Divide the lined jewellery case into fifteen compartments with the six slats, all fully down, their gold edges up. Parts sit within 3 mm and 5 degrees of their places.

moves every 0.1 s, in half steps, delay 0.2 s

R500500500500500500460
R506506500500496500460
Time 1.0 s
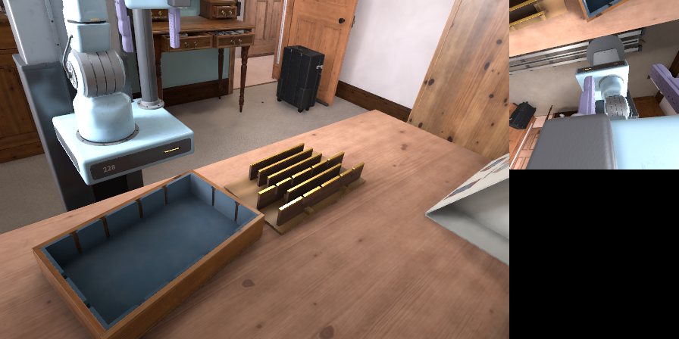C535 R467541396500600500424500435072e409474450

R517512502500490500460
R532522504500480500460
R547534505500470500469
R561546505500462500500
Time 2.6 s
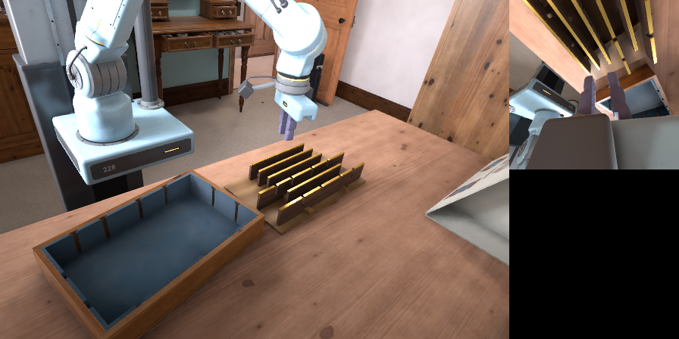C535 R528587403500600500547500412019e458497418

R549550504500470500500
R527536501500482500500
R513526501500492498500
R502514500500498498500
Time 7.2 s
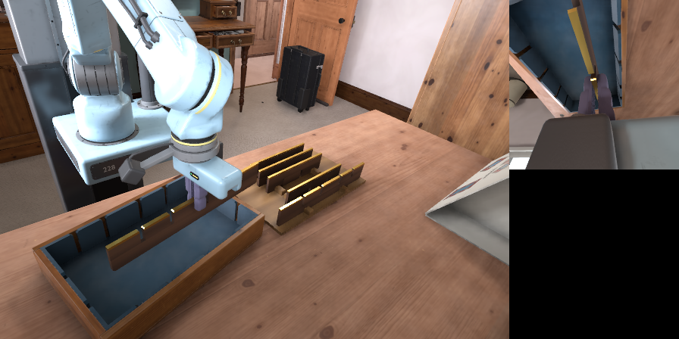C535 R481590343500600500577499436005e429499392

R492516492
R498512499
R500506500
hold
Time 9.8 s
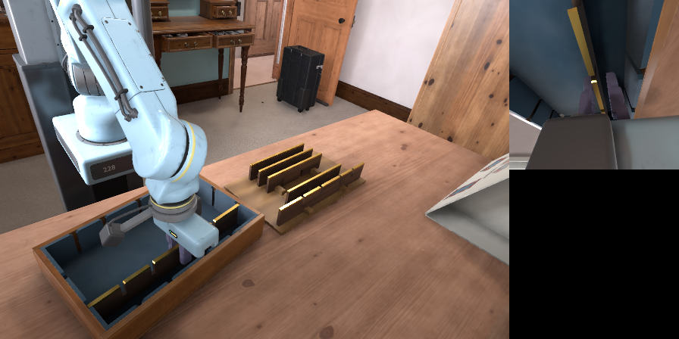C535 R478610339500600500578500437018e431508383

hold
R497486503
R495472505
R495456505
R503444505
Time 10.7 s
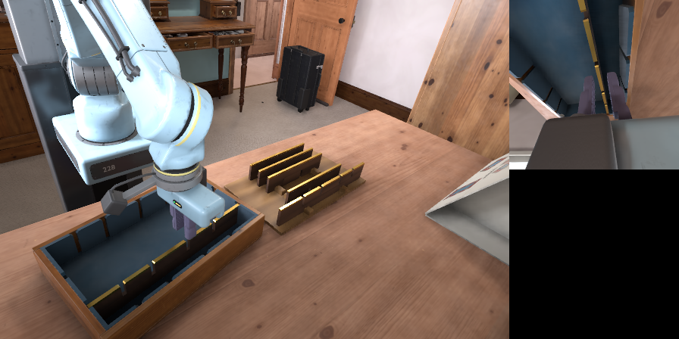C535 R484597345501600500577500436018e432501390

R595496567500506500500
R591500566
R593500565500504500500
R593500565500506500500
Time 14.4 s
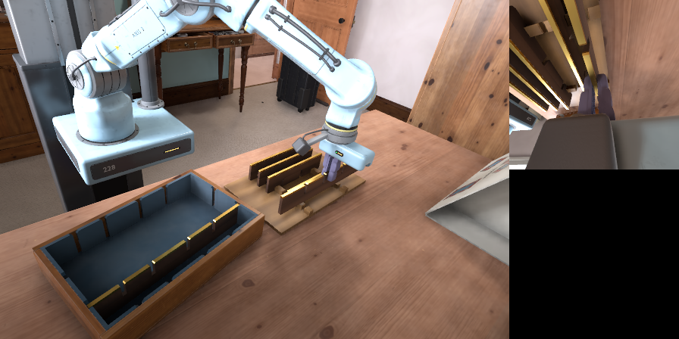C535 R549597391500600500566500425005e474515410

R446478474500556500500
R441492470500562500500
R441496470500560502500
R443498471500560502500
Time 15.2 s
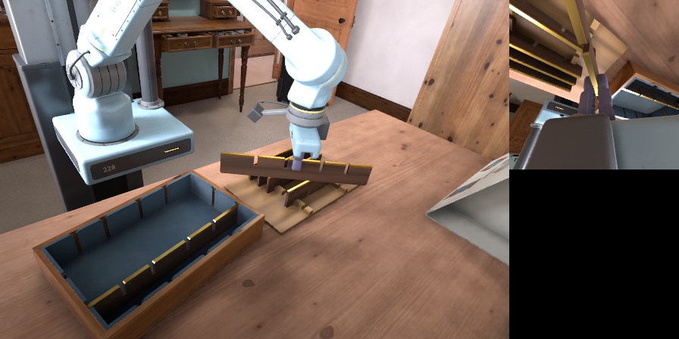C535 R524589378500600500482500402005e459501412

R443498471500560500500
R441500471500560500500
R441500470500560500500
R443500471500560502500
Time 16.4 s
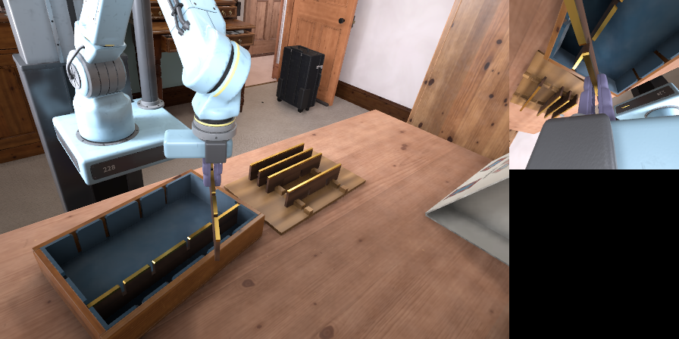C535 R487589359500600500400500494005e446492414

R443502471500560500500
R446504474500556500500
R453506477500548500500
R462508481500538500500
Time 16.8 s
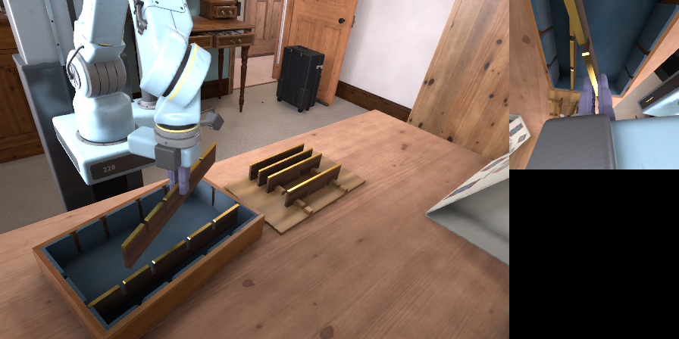C535 R474589353500600500408500539005e445492413

R472512486500528500500
R485516491500516500500
R493516496498506500500
R498512500
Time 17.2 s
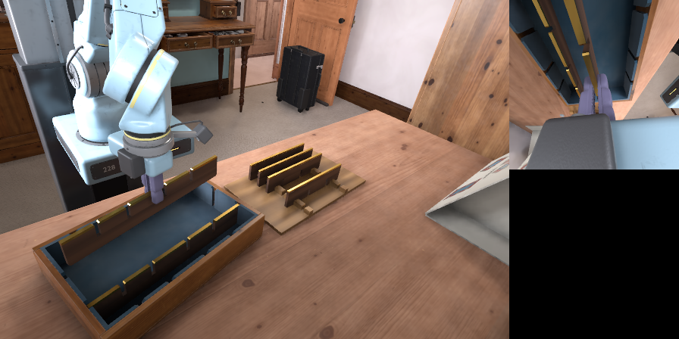C535 R467591349500600500421500562005e444493411

R500506500500500500500
hold
R500500500
hold
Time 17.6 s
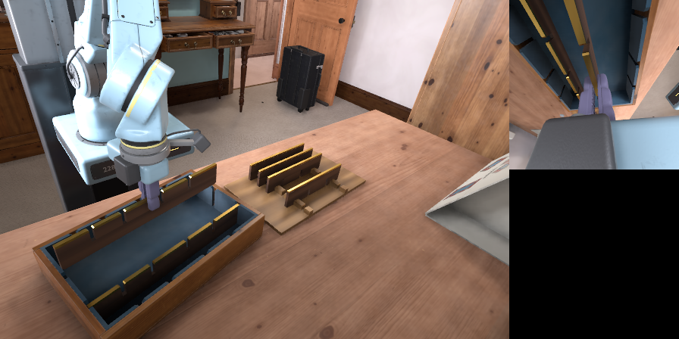C535 R466594349500600500422500563005e445493410

hold
R500508500
R500516500
R500520500
R498522500
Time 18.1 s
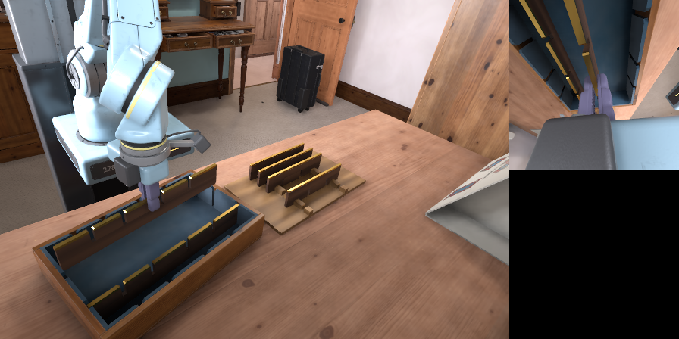C535 R467595349500600500422500563005e445494409

R498532500
R500542500
R500544500
R500542500
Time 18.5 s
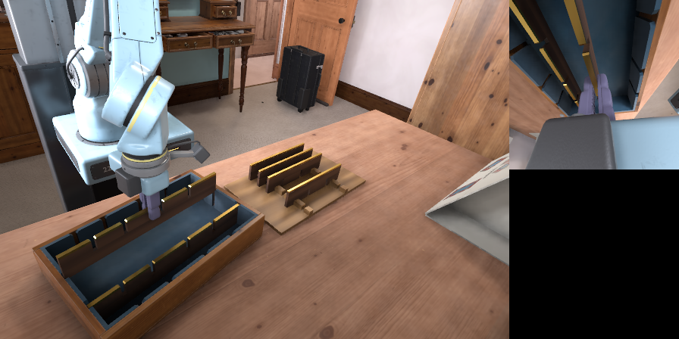C535 R466601349500600500422500563005e447497406

R500532500
R500522500
hold
hold
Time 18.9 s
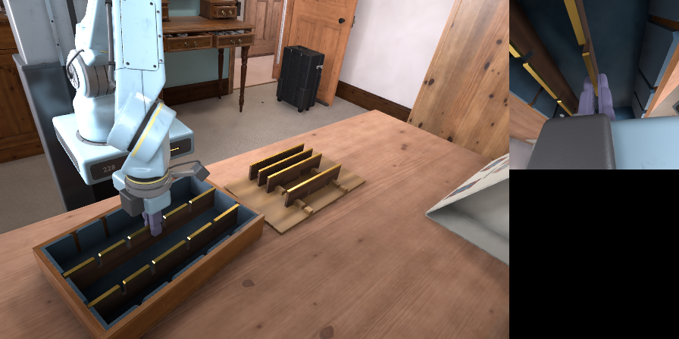C535 R466609349500600500422500563005e449500403

R500506500500500500512
hold
hold
hold
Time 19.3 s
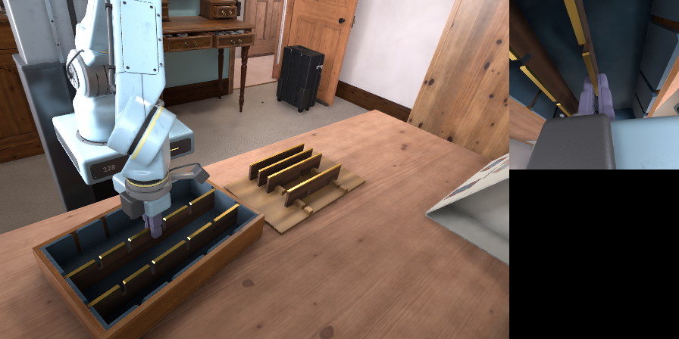C535 R466610349500600500422500563008e450500403

R500498500
hold
hold
hold
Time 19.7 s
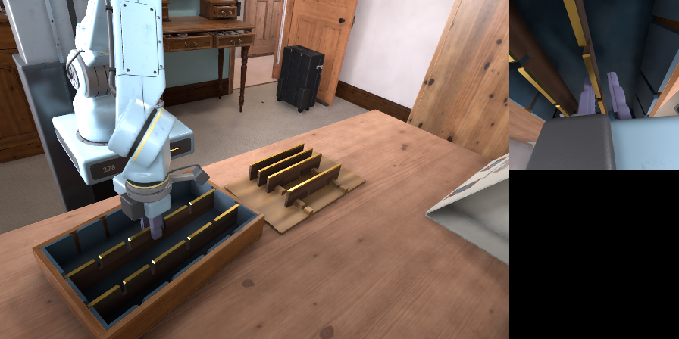C535 R466610349500600500422500563018e450500403

R503488497
R507472494
R505454497
R507444502
R528448528500502500500
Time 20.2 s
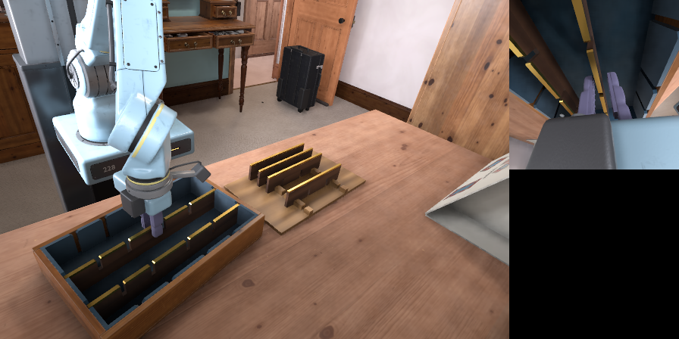C535 R467606348500600500422500563018e448498405

R555462554500504502500
R574476572500504502500e517484551
R579490577500506500500
R580496581500506500500
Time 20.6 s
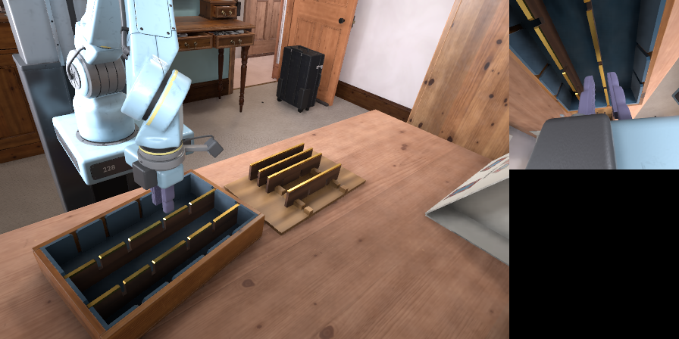C535 R476596356500600500423500564018e450493415

R583498582500504500500
R583500582500506500500
R582502578502506500500
R583500582502504500500
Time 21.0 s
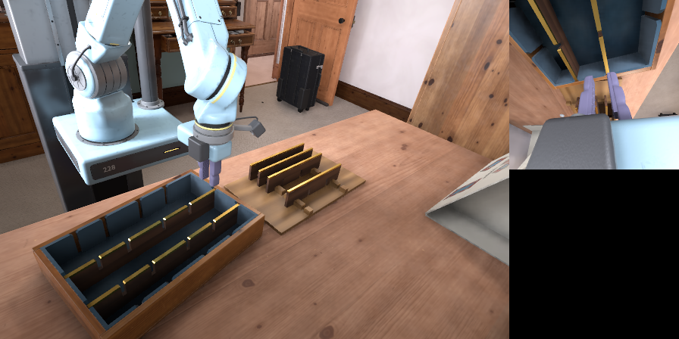C535 R495595376499600500427500568018e456493426

R582500580500506498500
R580500579500506498500
R582502580500504500500
R574504574500504500500
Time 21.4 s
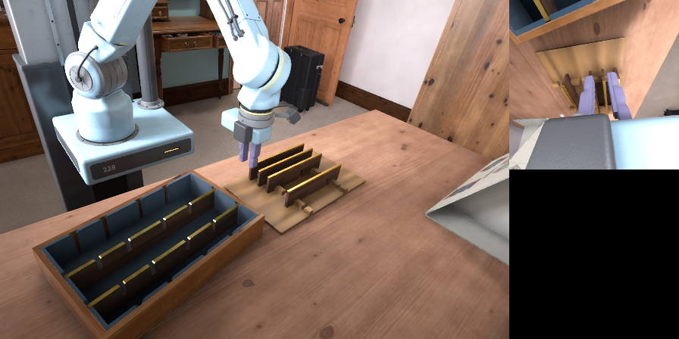C535 R511595392500600500429500571018e464495436

R566506566500504500500
R550508551500504500500
R536512536
R521514519
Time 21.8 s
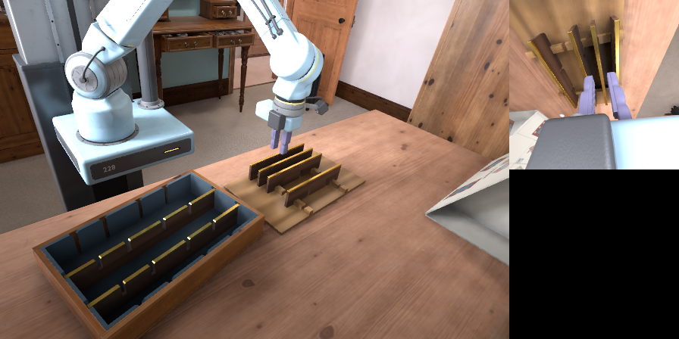C535 R528596409499600500432500574018e471499444

R508514508
R502510501
R500506500
hold
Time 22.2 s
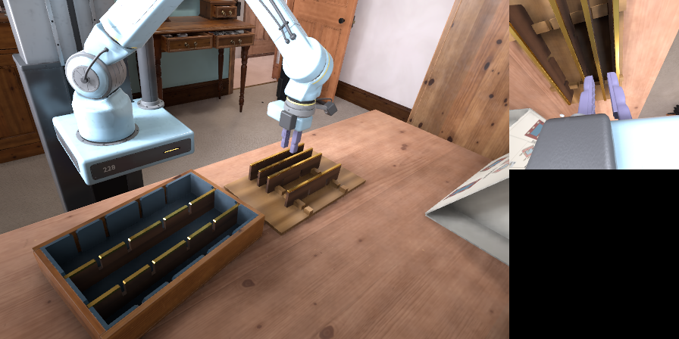C535 R531599412500600500432500574018e473501445

hold
hold
R500516498
R498532499
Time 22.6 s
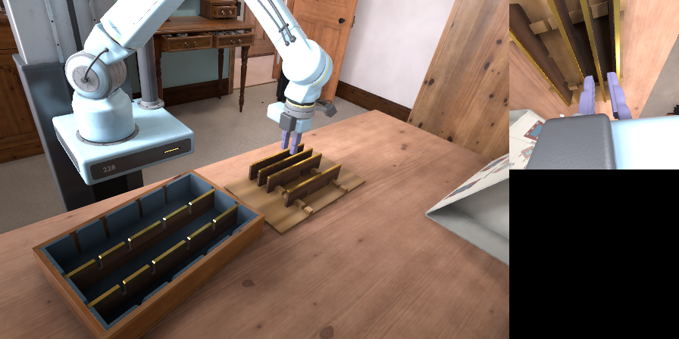C535 R531600412500600500432500574018e473502445

R498538500
R497534503
R497526503
R499516502500502500482
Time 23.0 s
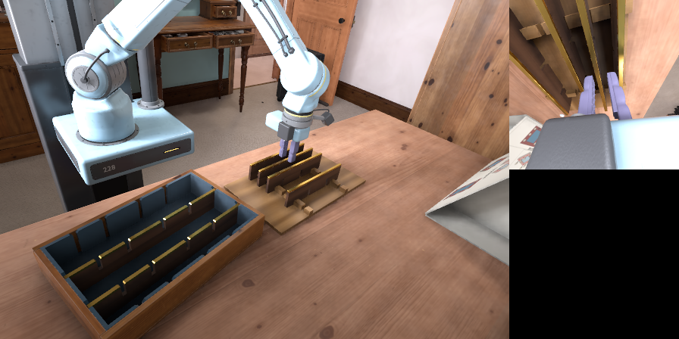C535 R530607412500600500432500574018e476504445

R499508502
R500504500
hold
hold
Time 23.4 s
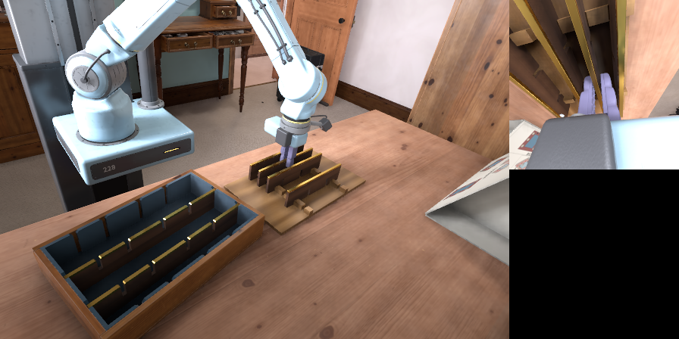C535 R530609412500600500433500574006e477505445

hold
hold
R500488500
R500472500
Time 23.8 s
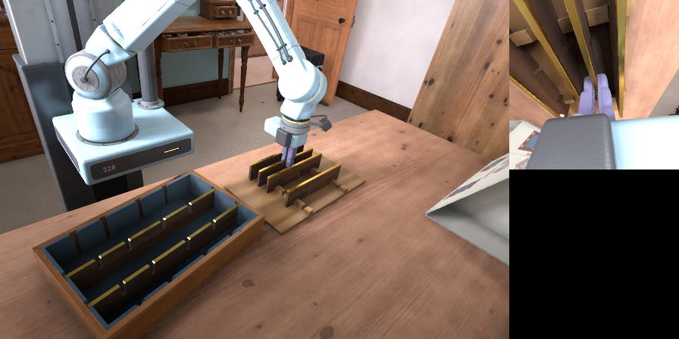C535 R530609412500600500433500574005e477505444

R500452500
R498438499500498500500
R486430485500486500500
R471432466500474500500
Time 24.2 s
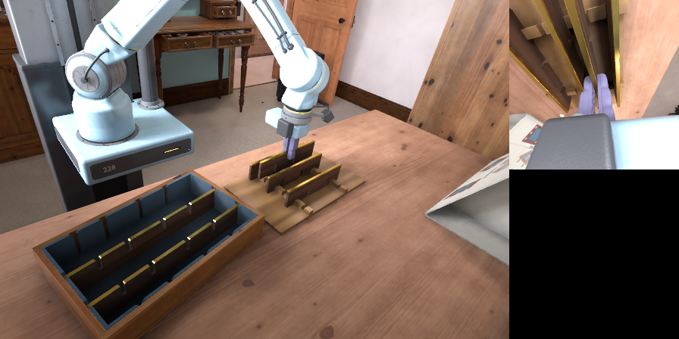C535 R530599412500600500432500574005e473501446

R451452446502460500500
R438478435500448500500
R434492428500442500500
R432498428500442500500
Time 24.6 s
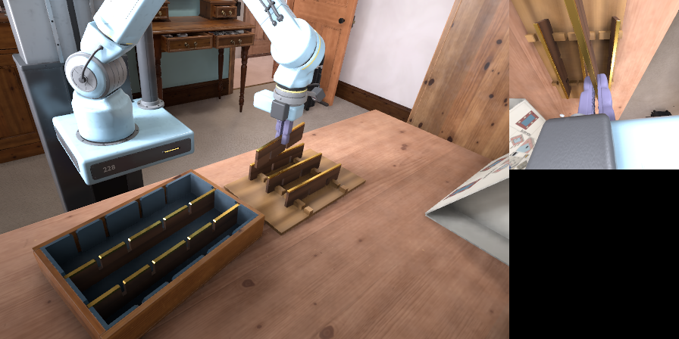C535 R520589401500600500414500551005e463494439

R432500428500442500500
R432500428500442500500
R435500430500442500500
R434500428498442500500
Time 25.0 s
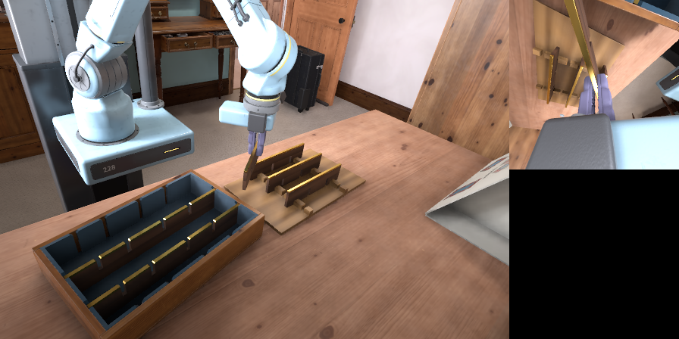C535 R506589386500600501400500509005e454491428

R434500428498442500500
R435500430500442500500
R432500426500442500500
R435502430500444500500
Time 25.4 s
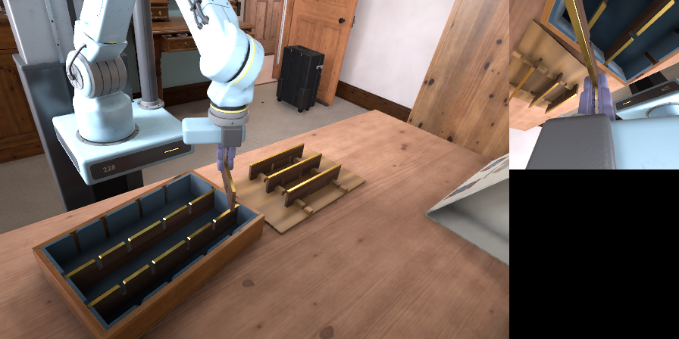C535 R489589368500600500408501460005e446490418

R438504435500448500500
R447506445498454500500
R460510456498464500500
R471514466500474500500
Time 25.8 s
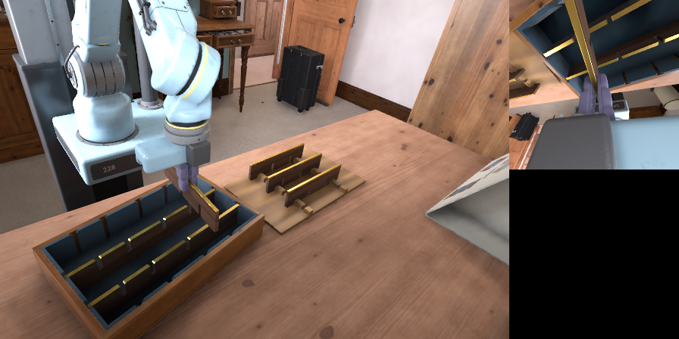C535 R477590354500600500430500429005e438491409

R483516482500484500500
R492514494
R500512500
R500508500500500500500
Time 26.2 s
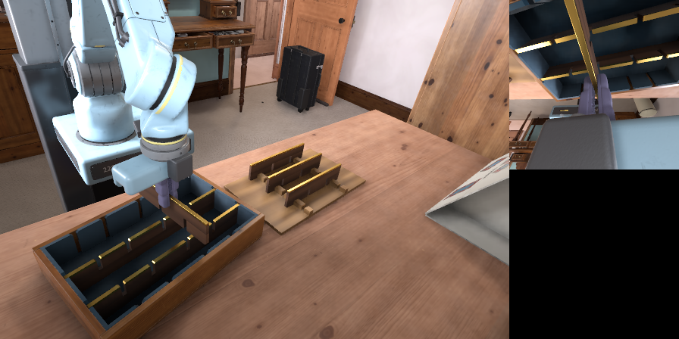C535 R473593350500600500437500422005e437493404

hold
hold
hold
R500508498
R500516498
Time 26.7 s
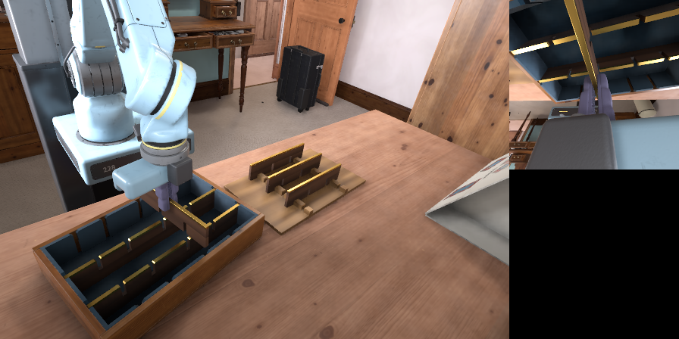C535 R473594350500600500437500422005e437493404

R501520498
R500520500
R500530500
R500540500
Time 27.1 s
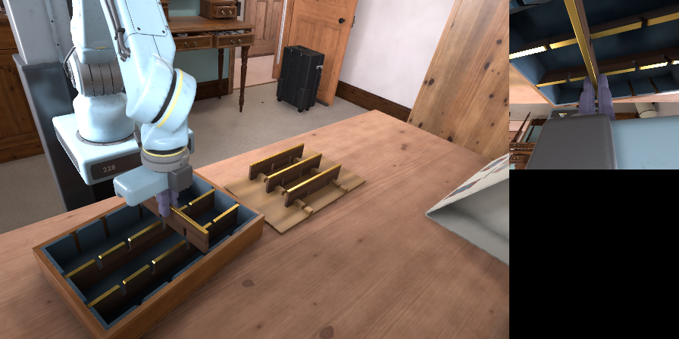C535 R473598350500600500437500422005e438495402

R500546500
R500542500
R500532500
R500522500
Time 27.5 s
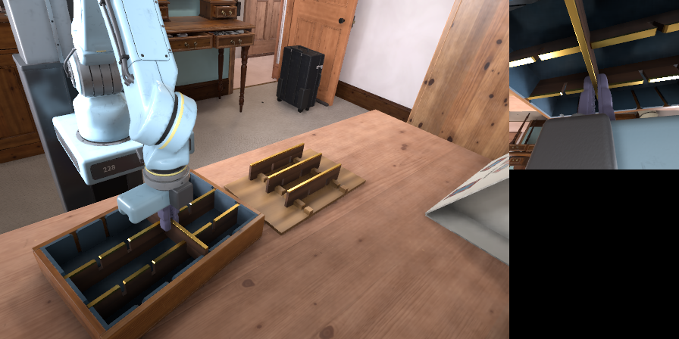C535 R473608350500600500437500422005e441499398

R500510500
hold
hold
R500504500500500500512
hold
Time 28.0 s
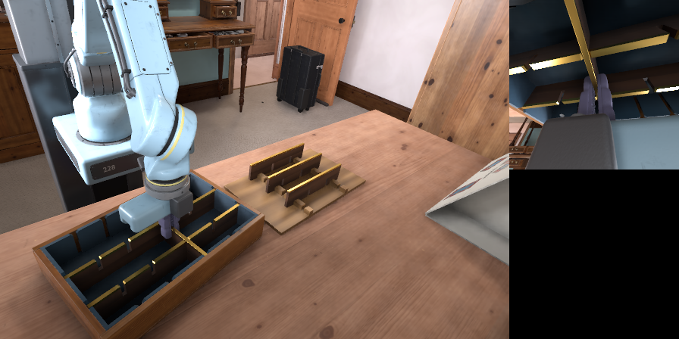C535 R473609350500600500437500422005e441500397

hold
hold
hold
hold
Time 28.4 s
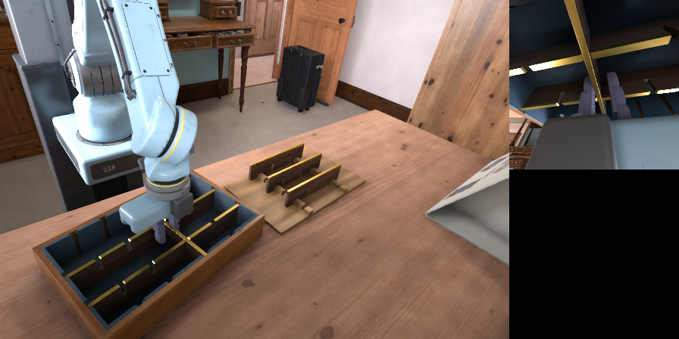C535 R474610350500600500437500422018e441500397

R503486503
R504470507
R504450507
R506440509500494500500
R528446538500476500500
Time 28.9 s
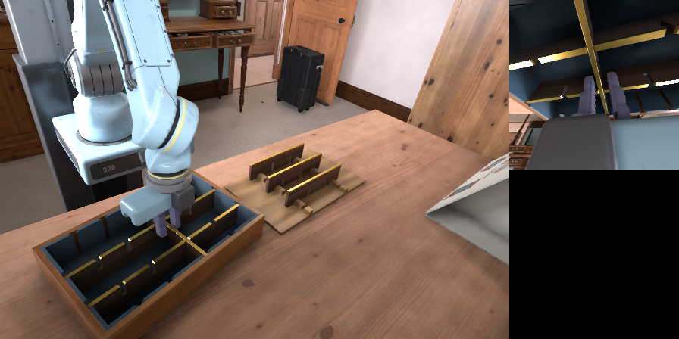C535 R474604351500600500437500422018e440497400

R553464571502458501500
R569482592500446502500
R572494597500442500500
R575498603500440500500
